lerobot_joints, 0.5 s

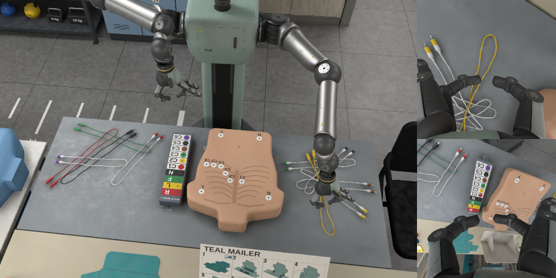R joints 150 38 -119 118 -70 42 59, 452 -159 365, 9 12 -99, -34 94 8, 23, tips 0 -21 129, 23 98 133, 0 19 131, -23 98 133. L joints 101 35 -126 53 -60 12 -136, 722 459 87, 24 15 -96, 38 -92 -5, 18, tips 0 19 129, 23 -101 130, 0 -17 131, -23 -101 130. Torso joints 680. Base. Camera 1519 91 1571, -59 -7 -81, -9 100 -2
{"right_j1.pos": 150.1, "right_j2.pos": 38.1, "right_j3.pos": -118.8, "right_j4.pos": 117.5, "right_j5.pos": -69.8, "right_j6.pos": 41.7, "right_j7.pos": 59.2, "right_grip.pos": 18, "right_thumb_x.pos": 0.0, "right_thumb_y.pos": -21.3, "right_thumb_z.pos": 128.7, "right_index_x.pos": 23.0, "right_index_y.pos": 98.3, "right_index_z.pos": 132.9, "right_middle_x.pos": 0.0, "right_middle_y.pos": 19.4, "right_middle_z.pos": 130.6, "right_ring_x.pos": -23.0, "right_ring_y.pos": 98.3, "right_ring_z.pos": 132.9, "left_j1.pos": 100.9, "left_j2.pos": 35.4, "left_j3.pos": -126.3, "left_j4.pos": 52.5, "left_j5.pos": -60.4, "left_j6.pos": 11.7, "left_j7.pos": -136.2, "left_grip.pos": 14, "left_thumb_x.pos": 0.0, "left_thumb_y.pos": 19.2, "left_thumb_z.pos": 128.8, "left_index_x.pos": 23.0, "left_index_y.pos": -101.5, "left_index_z.pos": 130.3, "left_middle_x.pos": 0.0, "left_middle_y.pos": -16.7, "left_middle_z.pos": 130.6, "left_ring_x.pos": -23.0, "left_ring_y.pos": -101.5, "left_ring_z.pos": 130.3, "t1.pos": 680.3, "forward.pos": 0.0, "left.pos": 0.0, "turn_left.pos": 0.0}

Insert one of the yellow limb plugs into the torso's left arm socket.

{"right_j1.pos": 150.1, "right_j2.pos": 38.1, "right_j3.pos": -118.8, "right_j4.pos": 117.5, "right_j5.pos": -69.8, "right_j6.pos": 41.7, "right_j7.pos": 59.1, "right_grip.pos": 18, "right_thumb_x.pos": 0.0, "right_thumb_y.pos": -21.1, "right_thumb_z.pos": 129.5, "right_index_x.pos": 23.0, "right_index_y.pos": 102.0, "right_index_z.pos": 129.2, "right_middle_x.pos": 0.0, "right_middle_y.pos": 18.8, "right_middle_z.pos": 131.0, "right_ring_x.pos": -23.0, "right_ring_y.pos": 102.0, "right_ring_z.pos": 129.2, "left_j1.pos": 98.2, "left_j2.pos": 35.9, "left_j3.pos": -128.1, "left_j4.pos": 51.7, "left_j5.pos": -54.1, "left_j6.pos": 14.0, "left_j7.pos": -145.5, "left_grip.pos": 15, "left_thumb_x.pos": 0.0, "left_thumb_y.pos": 19.2, "left_thumb_z.pos": 129.4, "left_index_x.pos": 23.0, "left_index_y.pos": -102.6, "left_index_z.pos": 129.5, "left_middle_x.pos": 0.0, "left_middle_y.pos": -17.0, "left_middle_z.pos": 130.7, "left_ring_x.pos": -23.0, "left_ring_y.pos": -102.6, "left_ring_z.pos": 129.5, "t1.pos": 680.3, "forward.pos": 0.0, "left.pos": 0.0, "turn_left.pos": 0.0}
